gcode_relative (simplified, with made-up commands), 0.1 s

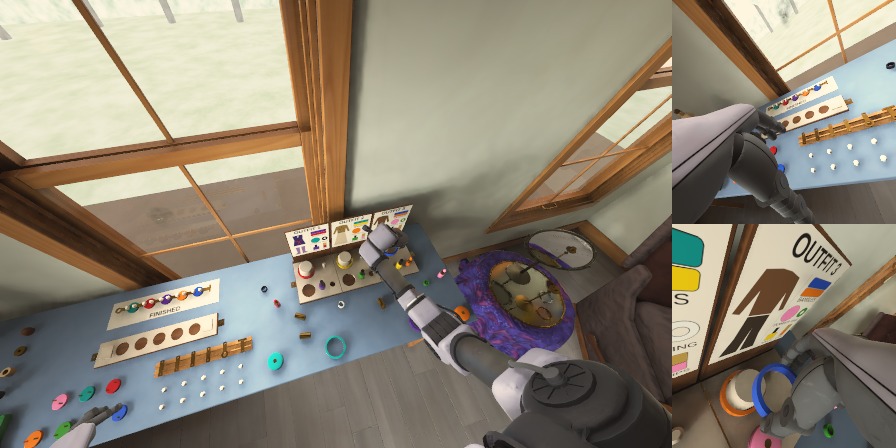R 468 -498 108, -1 1 -100, 11 -99 -1, 65, tips 15 5 125, 24 85 126, 5 85 125, -12 42 56, -28 40 51. L 430 400 239, 0 0 -100, -100 0 0, 96, tips 15 12 123, 26 -105 124, 5 -106 125, -16 -106 122, -40 -102 103. Base. Camera 219 -43 908, 47 -35 -81, -59 -81 0

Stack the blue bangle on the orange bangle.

T1 G91 G1 X7.0 Y0.3 Z-8.6 A0.0 B0.0 C-0.1 S50.4
